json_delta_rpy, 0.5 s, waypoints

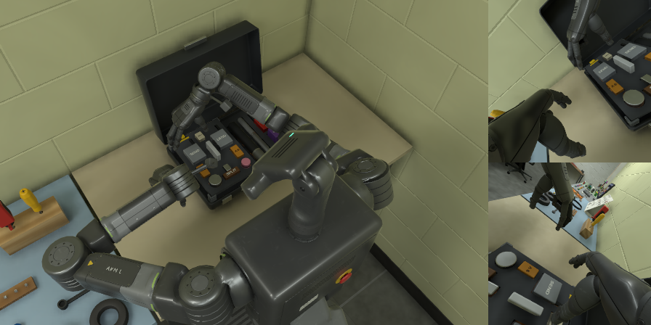R 548 -47 149, 0 0 -100, 1 100 0, 96, tips 15 -10 124, 24 105 125, 6 104 126, -10 41 66, -22 39 60. L 405 98 152, 0 0 -100, -100 -1 0, 83, tips 15 2 125, 24 -97 126, 7 -96 125, -10 -40 65, -21 -39 60. Base. Camera -258 328 1268, 46 -33 -82, -59 -81 0

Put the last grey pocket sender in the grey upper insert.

{"right": {"position": {"x": -1.0, "y": 1.3, "z": 45.1}, "rotation": {"roll": -0.1, "pitch": 0.1, "yaw": 0.0}, "thumb": {"thumb_x": 0.0, "thumb_y": -1.5, "thumb_z": 0.0}, "index": {"index_x": -0.1, "index_y": 0.5, "index_z": -0.1}, "middle": {"middle_x": -0.1, "middle_y": 1.6, "middle_z": -0.2}, "ring": {"ring_x": 0.0, "ring_y": 0.1, "ring_z": 0.1}, "little": {"little_x": 0.2, "little_y": 0.0, "little_z": 0.0}}, "left": {"position": {"x": -0.5, "y": 82.4, "z": 0.4}, "rotation": {"roll": 0.0, "pitch": 0.1, "yaw": -0.5}, "grip": 1.00, "thumb": {"thumb_x": 0.0, "thumb_y": 10.2, "thumb_z": -2.1}, "index": {"index_x": 0.1, "index_y": -9.1, "index_z": -1.5}, "middle": {"middle_x": 0.0, "middle_y": -10.3, "middle_z": -0.1}, "ring": {"ring_x": 0.0, "ring_y": 0.0, "ring_z": 0.1}, "little": {"little_x": 0.6, "little_y": 0.2, "little_z": -0.3}}, "base": {"forward": 0.1, "left": 0.0, "turn_left": 0.0}}
